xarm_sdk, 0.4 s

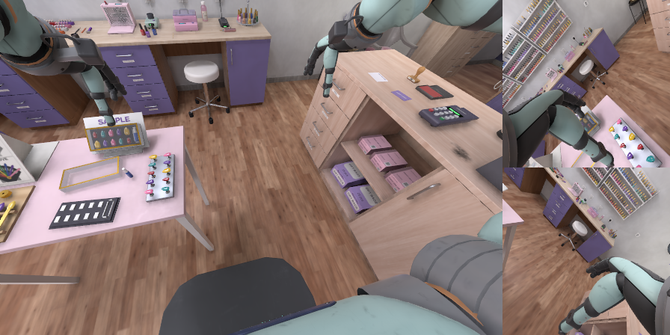R 500 -267 322, 0 0 -100, 100 0 0, 81, tips 13 -10 103, 18 89 104, 3 90 105. L 494 169 316, 0 0 -100, -100 0 0, 76, tips 13 10 103, 16 -89 104, 3 -68 102. Base. Camera 152 -19 528, 55 -16 -82, -23 -97 4
right.set_servo_cartesian([499.7, -267.3, 322.4, -179.8, -0.1, 90.0])
right.set_gripper_position(850)
right.move_thumb(12.6, -10.3, 103.3)
right.move_index(17.8, 89.0, 104.3)
right.move_middle(3.4, 89.6, 105.3)
left.set_servo_cartesian([494.1, 168.8, 316.4, 179.9, 0.0, -90.0])
left.set_gripper_position(802)
left.move_thumb(12.7, 10.3, 103.3)
left.move_index(16.0, -89.0, 104.1)
left.move_middle(2.9, -67.6, 102.2)
base.move(0.0, 0.0, 0.0)

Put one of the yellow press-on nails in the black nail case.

right.set_servo_cartesian([499.7, -267.1, 322.5, -179.8, -0.1, 90.0])
left.set_servo_cartesian([494.1, 169.0, 316.4, 179.9, 0.0, -90.0])
left.set_gripper_position(645)
left.move_index(13.8, -89.0, 104.3)
left.move_middle(4.9, -37.6, 65.2)
base.move(0.0, 0.1, 0.0)
